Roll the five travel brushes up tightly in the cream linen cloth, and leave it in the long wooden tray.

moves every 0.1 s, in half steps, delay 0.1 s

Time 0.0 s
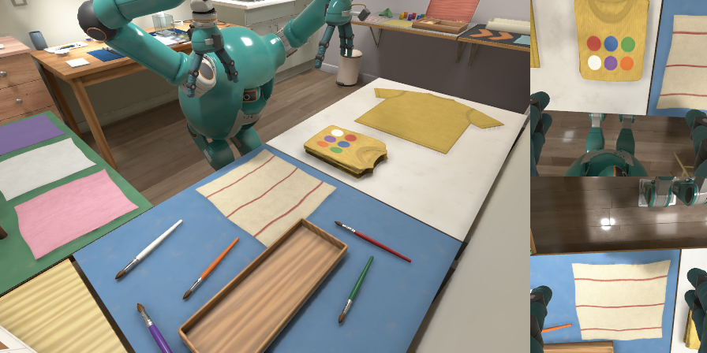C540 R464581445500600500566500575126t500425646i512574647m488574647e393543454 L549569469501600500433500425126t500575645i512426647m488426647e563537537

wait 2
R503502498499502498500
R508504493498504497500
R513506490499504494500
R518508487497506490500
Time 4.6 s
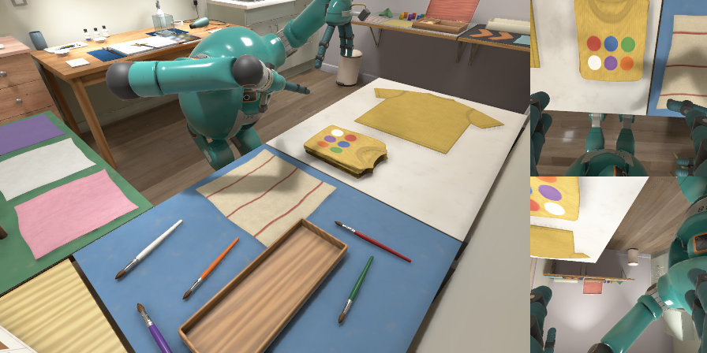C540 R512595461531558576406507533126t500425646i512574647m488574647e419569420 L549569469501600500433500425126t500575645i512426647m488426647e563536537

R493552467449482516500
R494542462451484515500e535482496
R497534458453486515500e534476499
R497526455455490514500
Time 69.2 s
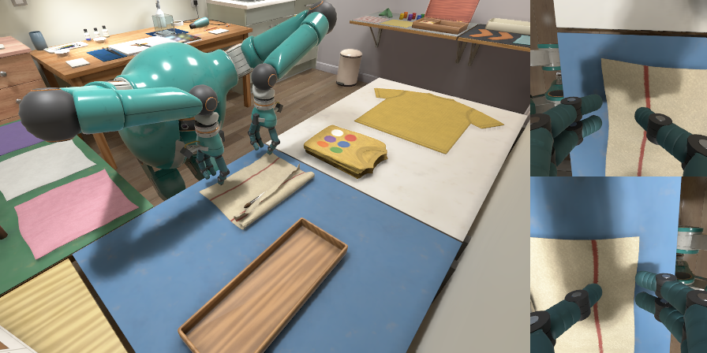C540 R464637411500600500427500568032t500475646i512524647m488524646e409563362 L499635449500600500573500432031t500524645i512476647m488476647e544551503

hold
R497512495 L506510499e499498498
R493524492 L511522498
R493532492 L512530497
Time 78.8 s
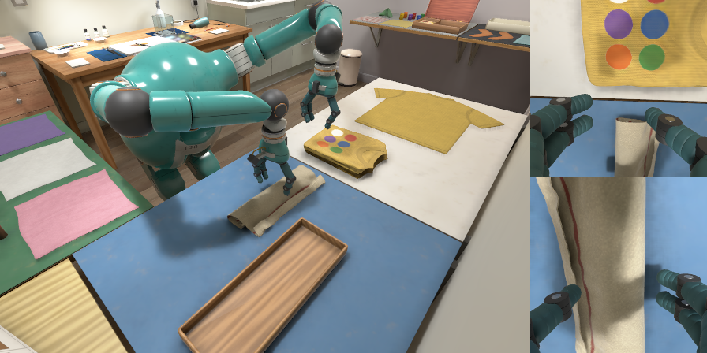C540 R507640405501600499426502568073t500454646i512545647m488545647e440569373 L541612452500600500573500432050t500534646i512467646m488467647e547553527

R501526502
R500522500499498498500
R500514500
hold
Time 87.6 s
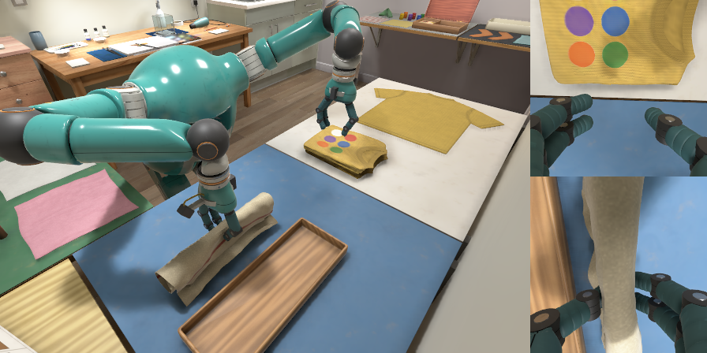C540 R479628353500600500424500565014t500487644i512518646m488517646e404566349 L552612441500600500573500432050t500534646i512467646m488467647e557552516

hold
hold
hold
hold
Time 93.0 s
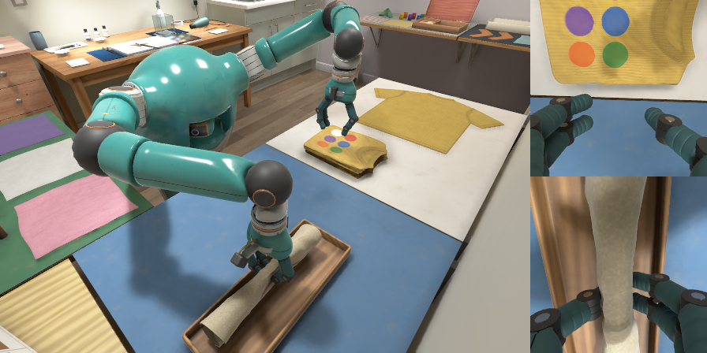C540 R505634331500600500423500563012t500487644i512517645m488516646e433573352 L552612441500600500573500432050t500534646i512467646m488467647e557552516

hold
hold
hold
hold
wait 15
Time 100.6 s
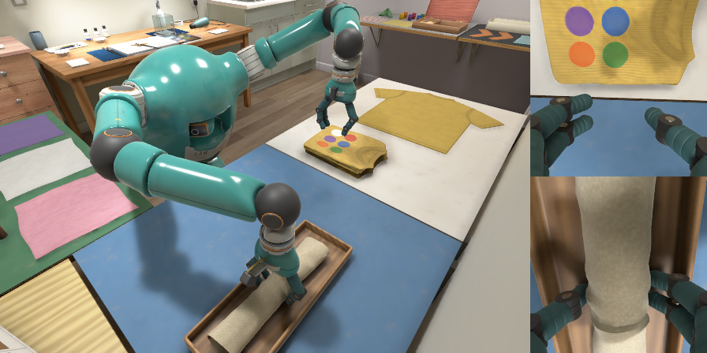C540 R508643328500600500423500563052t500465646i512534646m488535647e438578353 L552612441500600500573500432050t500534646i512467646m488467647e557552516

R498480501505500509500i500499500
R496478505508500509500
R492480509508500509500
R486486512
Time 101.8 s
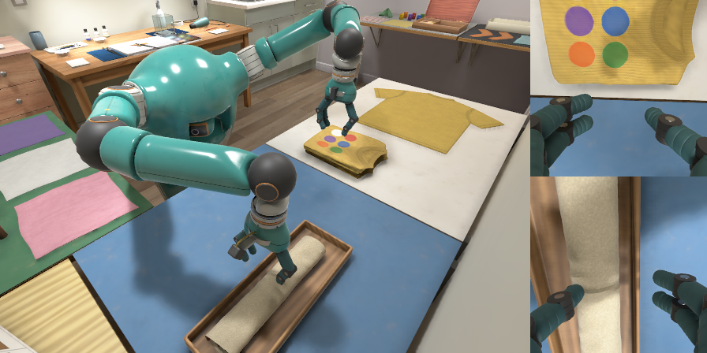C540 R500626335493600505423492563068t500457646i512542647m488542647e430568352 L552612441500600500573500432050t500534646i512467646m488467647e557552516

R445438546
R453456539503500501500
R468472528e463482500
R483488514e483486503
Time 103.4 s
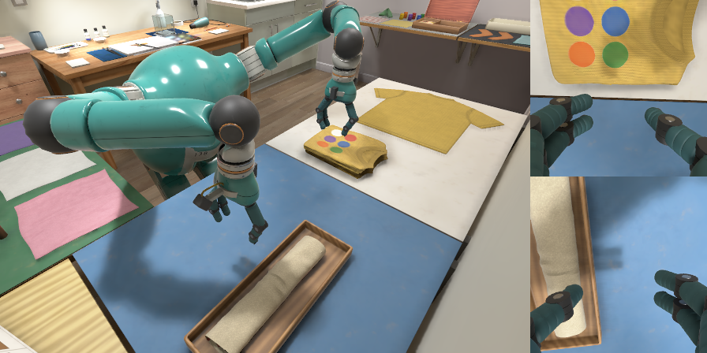C540 R488613344493600506423491563069t500456646i512542647m488543647e419562352 L552612441500600500573500432050t500534646i512467646m488467647e557552516

done
